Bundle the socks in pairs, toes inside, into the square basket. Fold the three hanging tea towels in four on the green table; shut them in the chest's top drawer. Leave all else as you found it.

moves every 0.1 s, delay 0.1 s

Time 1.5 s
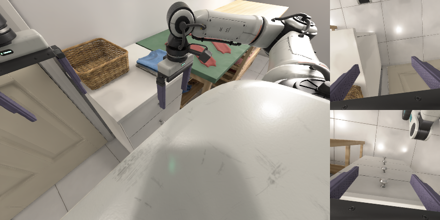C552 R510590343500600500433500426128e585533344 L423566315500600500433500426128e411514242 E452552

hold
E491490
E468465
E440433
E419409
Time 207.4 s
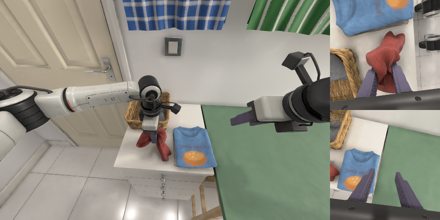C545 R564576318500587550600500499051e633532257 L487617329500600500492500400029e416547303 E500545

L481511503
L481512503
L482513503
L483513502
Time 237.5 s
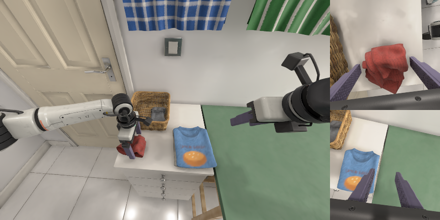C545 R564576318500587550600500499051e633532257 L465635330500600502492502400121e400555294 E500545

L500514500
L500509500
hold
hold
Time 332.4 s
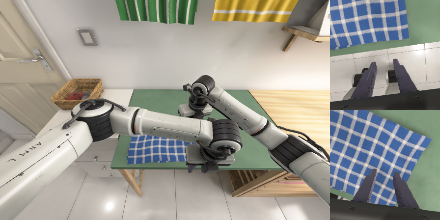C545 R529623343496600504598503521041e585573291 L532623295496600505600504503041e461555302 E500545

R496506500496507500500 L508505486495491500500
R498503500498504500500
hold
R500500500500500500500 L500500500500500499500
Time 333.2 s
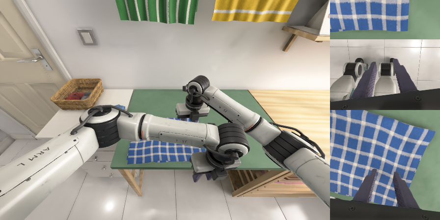C545 R528625344497600499599504513041e583573292 L535625290496600500599504513041e463557301 E500545

B528500484
B542499476
R501502502 B551498470
B553498469
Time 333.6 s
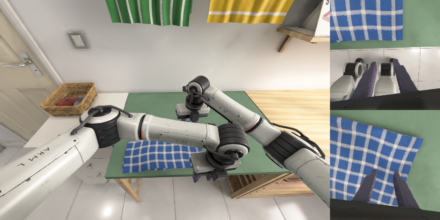C545 R528625344497600499599503513041e584573294 L535625290497600500599504513041e464557304 E500545

R501500500 B548499471
B537500477
B523500486
R499498499
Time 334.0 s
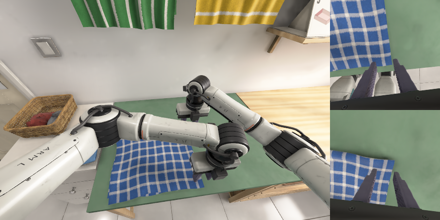C545 R528625343496600499599504513041e583573292 L535625290496600499599504513041e463557301 E500545

hold
hold
R500500500
hold
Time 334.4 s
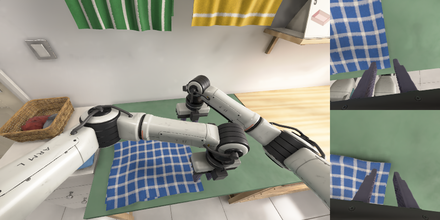C545 R528625344497600499599504513041e582573293 L535625290496600500599504513041e463557301 E500545

hold
hold
R499508499500500501500 L499508500500500501500
R499517497500500502500 L498517499500500502500
R499520496500500502500 L498520498500500502500
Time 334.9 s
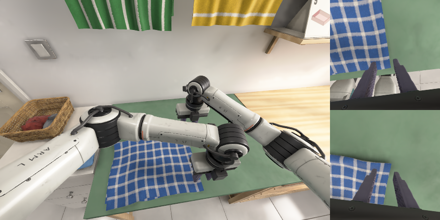C545 R528627343496600499599505513041e583575291 L535628290495600499599505513041e463558300 E500545

R498518497500500502500 L498518499500500502500
R498515498 L499514500
R500511500 L500510500
R500508500 L500508500
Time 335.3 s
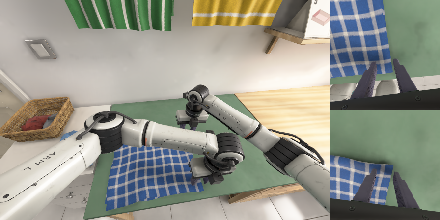C545 R527635342494600499599507513041e583578289 L534635290493600499599507513041e464561299 E500545

R500507500 L500508500
R500505500
hold
hold
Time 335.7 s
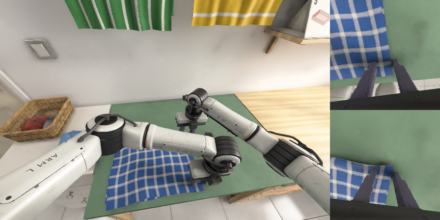C545 R527637342493600499599507513041e583578289 L534637290493600499599507513041e464562298 E500545

hold
R500501500 L500501500
R500502500 L500502500
R500504500 L500502500
R499504500 L500502500
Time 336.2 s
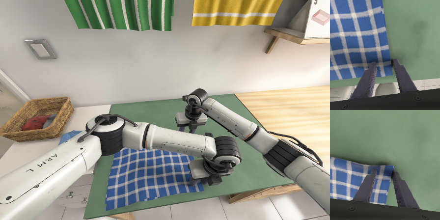C545 R527638342493600499599507513041e583579289 L534638290493600499599507513041e464562298 E500545

R499505500
L500501500
L500502500
hold
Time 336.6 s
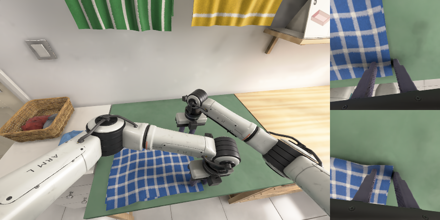C545 R527638343494600499599506513041e583579289 L534638290494600500599506513041e464562299 E500545

R500504500 L500503500
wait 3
R499504500500500501495 L499503500499500501495
R497504500 L497502500
R496504499499500501489 L496502500499500501489
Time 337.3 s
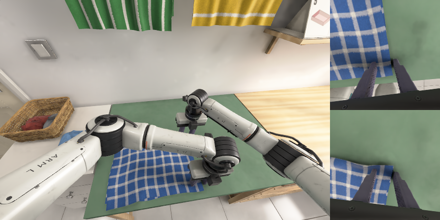C545 R527638343493600500599507512042e583579289 L534638290493600499599507513036e464562299 E500545

R495504499 L495502500
R493503499500499501482 L494502500500500501493
R493503499 L494502500
R494503499500500501494 L495503500500500501495
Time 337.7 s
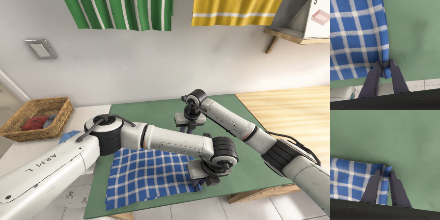C545 R526638342494600499599506513025e582579289 L532638290493600499599507513023e463563299 E500545

R493503498 L494503500
R495503499499500501494 L494503499500500501492
R495503499 L494503499
R496503499500500500496 L493503499499500501495
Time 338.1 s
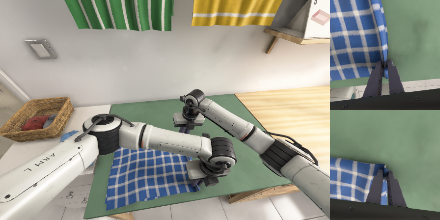C545 R524638342492600499599508512012e581579289 L531638289493600499599507513013e462563299 E500545

R495503499 L493503499
R496504499 L494503500500500501495
R495504499 L494503500
R495504498 L495503500
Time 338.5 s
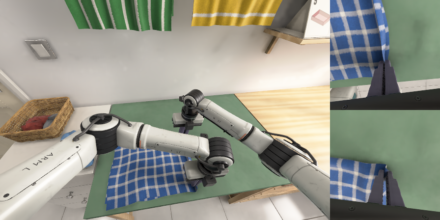C545 R523638342493600499599507512008e580579290 L530638289493600499599507513003e460563300 E500545

hold
hold
R497504499
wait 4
R497503499
hold
R497502499499499500500 L496502500
R495497498500499500500 L495497500500500500500
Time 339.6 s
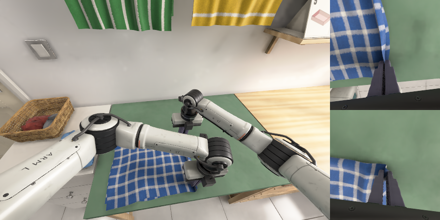C545 R522638342493600499599507513008e579579290 L529638289493600499599507513003e460563300 E500545

R493491498501500499500 L493491499500500498500
R494487499501500498495 L494487499
R495486499501500498500 L495487500500500498500
R495487499502500498500 L495487500500500498500
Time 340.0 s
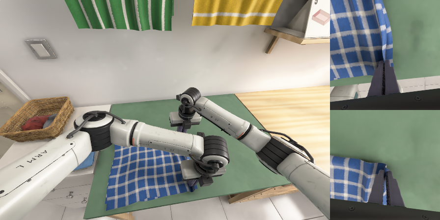C545 R520634341495600500599505513008e578577291 L527634289495600499599505513003e455561302 E500545

R495487499502500498500 L494487500500500498500
R495487499501500498500 L494487499500500498500
R495488499501500498500 L495488499500500498500
R497493500
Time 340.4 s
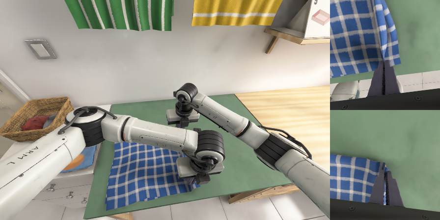C545 R518628341498600503599502513006e576575293 L524628289499600500599501513003e451559303 E500545

R499498500 L499498500
hold
hold
hold
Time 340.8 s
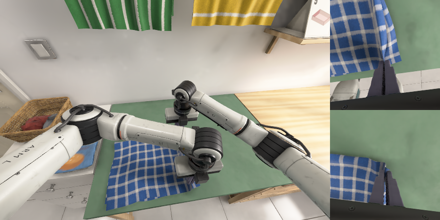C545 R517627341499600503599501513006e576575293 L524627289499600499599501513003e450558303 E500545

hold
hold
L501501499
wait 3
R503506501499500500500 L499506501500500501500
R506513501498500501500 L498511501500500502500
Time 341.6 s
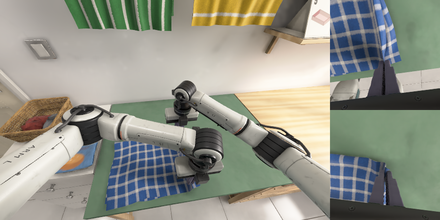C545 R518628341499600502599501513006e576575293 L524628289499600500599501513003e451559303 E500545

R507516501498500503500 L499513501500500503500
R507515501499500503500 L499513501500500503500
R507514501499500502500 L499513501500500503500
R506513501499500502500 L499512501500500502510
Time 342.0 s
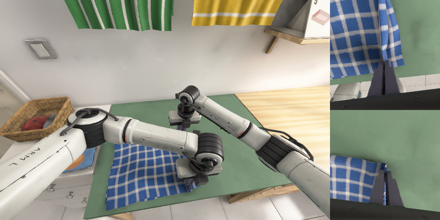C545 R521635341495600500599505513006e579577291 L523634289494600499599506513003e453561302 E500545

R504508501 L501507501500500501507
L504502501500500500517
L506500502
L506500501500500500521
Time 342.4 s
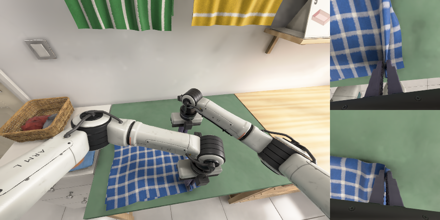C545 R522637341494600499599506513006e580578290 L525636289493600499599507513010e455561301 E500545

L506500501
L505500501500499500510
L505500501
L505501501
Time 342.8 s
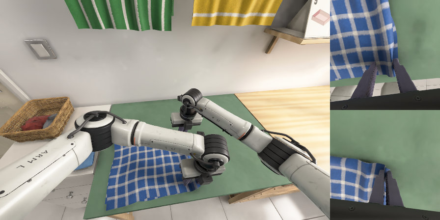C545 R522637341494600499599506513006e580578290 L527636290493600499599507513041e458561301 E500545

hold
hold
L500503500
L500505500
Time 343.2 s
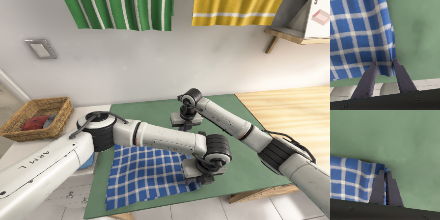C545 R522637341494600500599506513006e580578290 L528636290493600499599507513041e458562300 E500545

hold
L500501500
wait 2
L500501500
L500502500
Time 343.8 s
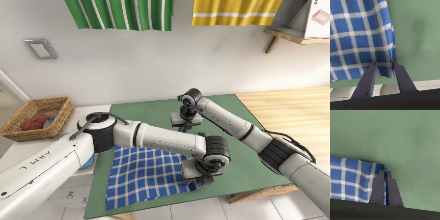C545 R522637341494600500599506513006e580578290 L528638290493600499599507513041e458562300 E500545

L500502500
L500502500
L500503500
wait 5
L499503500500501501495
L498504500
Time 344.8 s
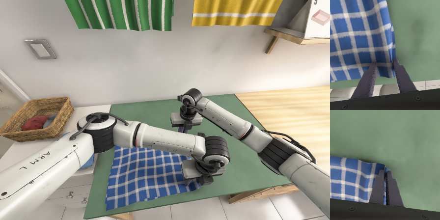C545 R522637341494600500599506513006e580578290 L528638290494600499599506513040e458562300 E500545

L497503500500500501490
L495503499
L494503499500500502494
L493503499
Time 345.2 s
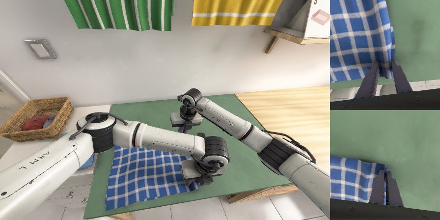C545 R522637341494600500599506513006e580578290 L528638290494600499599506513025e458562300 E500545

L493504499500500501494
L494504500
L494503499500500502495
L493504499
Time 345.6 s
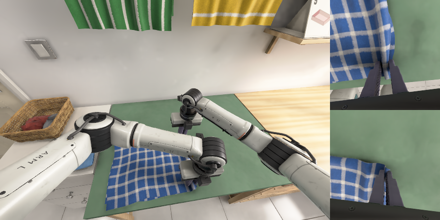C545 R522637341494600500599506513006e580578290 L527638290495600500599505513016e456562301 E500545

L493504499500500502494
L492503499
L492504500499500502493
L493504500
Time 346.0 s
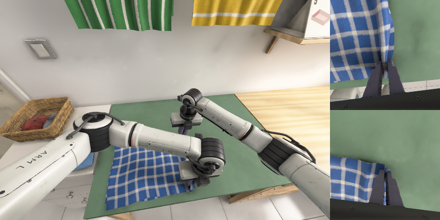C545 R522637341494600500599506513006e580578290 L525638289494600500599506513011e455562301 E500545

L494504500500500502495
L494504499500500502495
L494504499500500501495
hold
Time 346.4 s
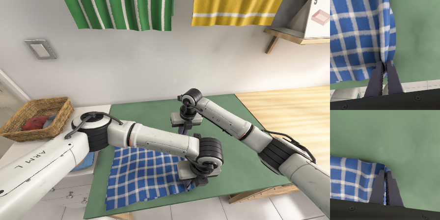C545 R522637341494600499599506513006e580578290 L524638289494600500599506512010e454562301 E500545

hold
hold
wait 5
R498495500 L494498499
R496490500501500499500 L492493499500500501500
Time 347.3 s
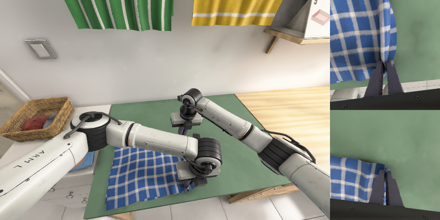C545 R522637341494600499599506513006e580578290 L523638289494600500599506512010e453562301 E500545

R495488500501500498500 L494489499500500499500
R496488500501500497500 L495487499500500498500
R496488500501500498500 L496487499
R495488499501500498500 L495488499499500499500
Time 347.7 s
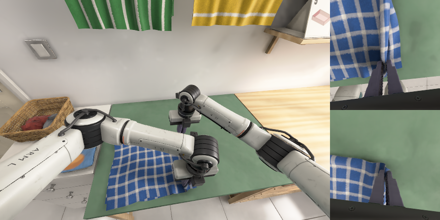C545 R520631341497600501599503513006e578576292 L521633289496600500599504513010e450560303 E500545

R495488499501500498500 L495488499500500498500
R496490499501500498500 L496489499500500498500
R498494500 L498493499
L499498500
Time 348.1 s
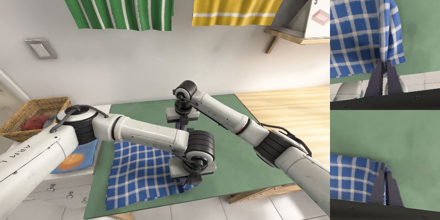C545 R518626341499600503599500513006e576574294 L519628289498600500599502513010e447558304 E500545

hold
hold
hold
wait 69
L496506499
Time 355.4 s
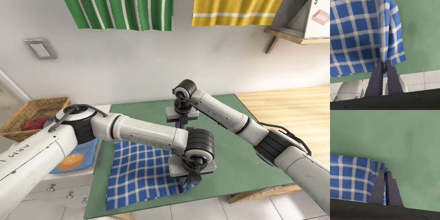C545 R518626341499600503599500513006e576574294 L519628289498600500599502513010e446558304 E500545

L492512499500500499500
L491514499500499498500
L491514500
L493513499
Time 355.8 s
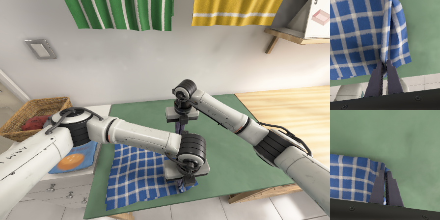C545 R518626341499600503599500513006e576574294 L515634288500600500599500514010e442561303 E500545

L496511499500501500510
L500507499
L503503500500500500514
L505500500
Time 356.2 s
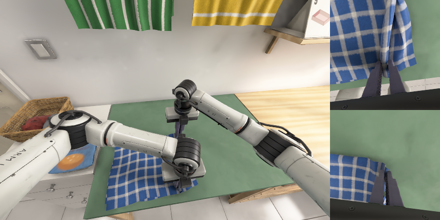C545 R518626341499600503599500513006e576574294 L515637288500600500599500513024e441563302 E500545

L505499501500500500512
L505500501
L505499501
L503494500
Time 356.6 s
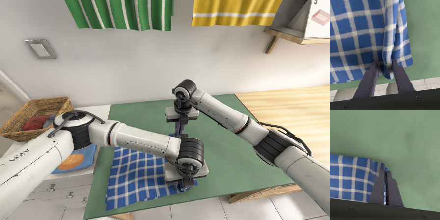C545 R518626341499600503599500513006e576574294 L517637289500600500599500513036e443563302 E500545

L501490500
L500488500
L501489501
L507493502500500502500
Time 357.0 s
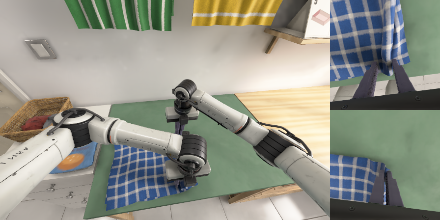C545 R518626341499600503599500513006e576574294 L517632289500600500599500513036e444561303 E500545

L515498503499500504500
L519500503499500504500
L517500503500500504500
L510499502
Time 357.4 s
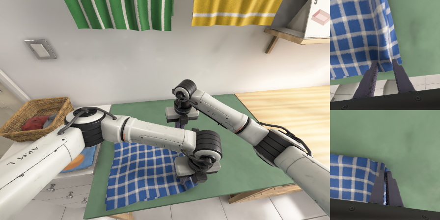C545 R518626341499600503599500513006e576574294 L524631290494600499599506513036e454559302 E500545

hold
hold
hold
L498504501500500500504
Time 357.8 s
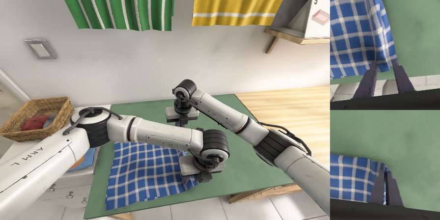C545 R518626341499600503599500513006e576574294 L525631290493600499599507513036e455559302 E500545

L496508501500500500508
L496509501
L496508500
L497507500
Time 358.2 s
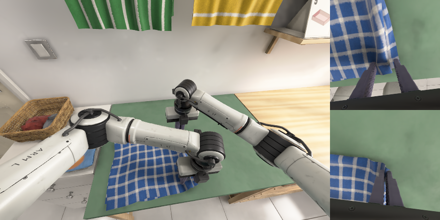C545 R518626341499600503599500513006e576574294 L524635291494600499599507513044e454561302 E500545

L499506500
L500506501
L500505500
L500503500
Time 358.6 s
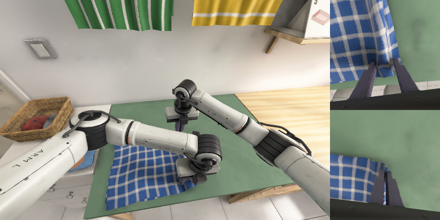C545 R518626341499600503599500513006e576574294 L523637291493600499599507513044e454562301 E500545

hold
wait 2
L500501500
hold
L500502500
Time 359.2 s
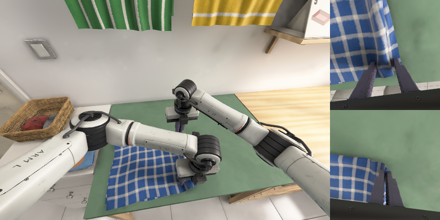C545 R518626341499600503599500513006e576574294 L523638291494600499599507513044e454562301 E500545

hold
L500502500
L500503500
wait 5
L499502499500500501495
L498503499
L498503499499500501490
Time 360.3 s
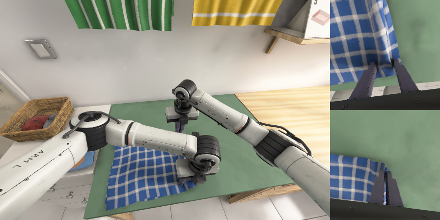C545 R518626341499600503599500513006e576574294 L523638291494600500599506513044e453562301 E500545

L496502499499500502500
L495502499500500502495
L495503499500500502500
L495503499499500502495
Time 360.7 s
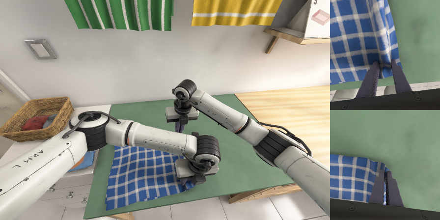C545 R518626341499600503599500513006e576574294 L523638290493600499599507513030e453562301 E500545

L494503499499500503500
L494503499500500503494
L494504499
L494504499500500502495
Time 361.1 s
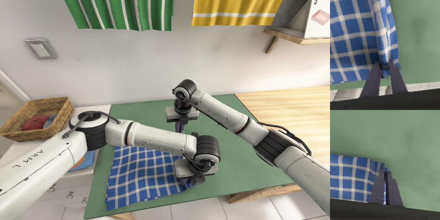C545 R518626341499600503599500513006e576574294 L521638290492600499599508513020e453562302 E500545

L493503499
L494503499499500503494
L494504499
L495503499500500502497
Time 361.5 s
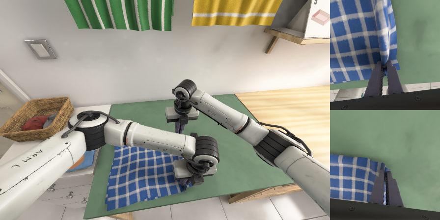C545 R518626341499600503599500513006e576574294 L520638290490600499599510513011e453562302 E500545

hold
L496504500499499503500
L496503500
hold
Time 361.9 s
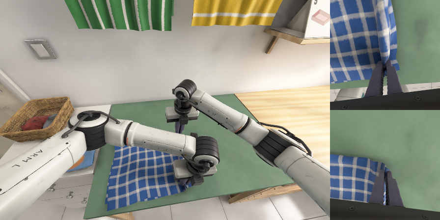C545 R518626341499600503599500513006e576574294 L520638290489599498599511513009e453562302 E500545

hold
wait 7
L496502500
L495495499500500500500
L494487499501501497500
